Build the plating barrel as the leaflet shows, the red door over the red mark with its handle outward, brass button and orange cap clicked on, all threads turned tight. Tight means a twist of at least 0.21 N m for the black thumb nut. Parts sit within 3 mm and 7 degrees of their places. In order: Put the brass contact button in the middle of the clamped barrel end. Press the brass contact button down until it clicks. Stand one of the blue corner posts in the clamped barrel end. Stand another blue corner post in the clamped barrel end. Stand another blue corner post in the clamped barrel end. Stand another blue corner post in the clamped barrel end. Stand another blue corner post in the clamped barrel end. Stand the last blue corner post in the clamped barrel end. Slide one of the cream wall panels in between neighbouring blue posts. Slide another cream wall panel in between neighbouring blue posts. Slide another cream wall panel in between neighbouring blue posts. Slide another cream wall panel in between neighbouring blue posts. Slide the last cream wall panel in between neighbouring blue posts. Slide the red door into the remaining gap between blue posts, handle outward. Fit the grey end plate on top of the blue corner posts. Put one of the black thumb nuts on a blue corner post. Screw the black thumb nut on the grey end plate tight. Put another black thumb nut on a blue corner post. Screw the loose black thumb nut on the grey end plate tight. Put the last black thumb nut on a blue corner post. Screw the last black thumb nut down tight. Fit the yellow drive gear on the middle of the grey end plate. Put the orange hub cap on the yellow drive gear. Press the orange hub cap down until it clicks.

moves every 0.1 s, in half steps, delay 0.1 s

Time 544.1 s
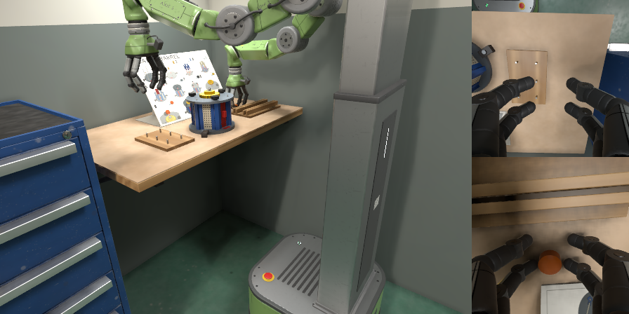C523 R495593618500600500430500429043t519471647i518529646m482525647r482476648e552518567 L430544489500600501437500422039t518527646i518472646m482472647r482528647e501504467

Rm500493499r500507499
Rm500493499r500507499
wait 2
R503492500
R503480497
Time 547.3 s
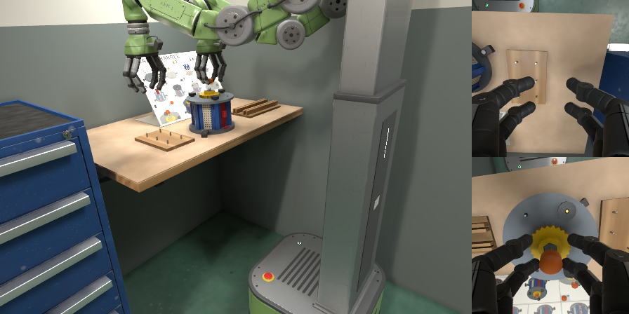C523 R473549544500600500430500429043t519471647i518529646m482522648r482478648e546513540 L430544488500600501437501422039t518527646i518472646m482472647r482528647e501504467

R506508501
R506516501
R506520501
R504516499500500500500
R504514499e501500502
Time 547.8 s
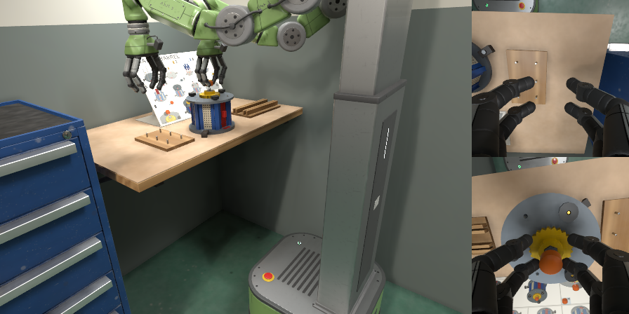C523 R474552545500600500430500429043t519471647i518529646m482522648r482478648e546515540 L430544488500600501437501422039t518527646i518472646m482472647r482528647e501504467

R503510500e500498500
R503510500
R503510500
R503504500
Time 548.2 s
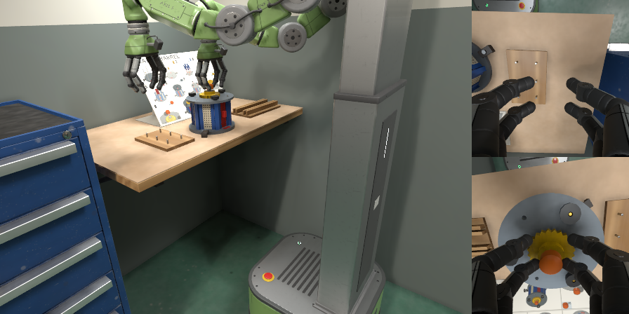C523 R474555544501600500430501429043t519471647i518529646m482522648r482478648e547515540 L430544488500600501437501422039t518527646i518472646m482472647r482528647e501503467

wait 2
Rm500497499r500503499
Rm500499500r500501500
Rt500499500i500501500m500501500r500499500
Rt500498500i500502500m500502500r500498500
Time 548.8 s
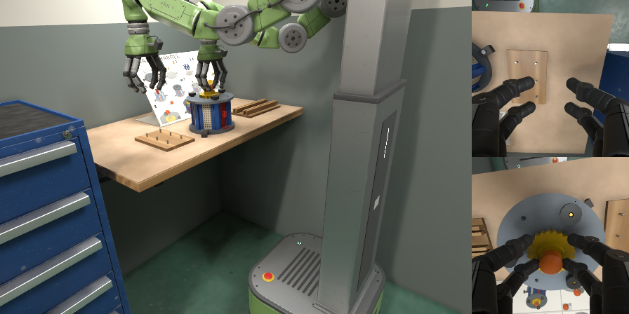C523 R474555544500600500430500429043t519471647i518529646m482522648r482478648e547516540 L430544488500600501437501422039t518527646i518472646m482472647r482528647e501503467

Rt500497500i500503500m500502500r500498500
Rt500497500i500503500m500503500r500497500
Rt500499500i500501500m500504499r500496499
Rt500502500i500499500m500507499r500493499
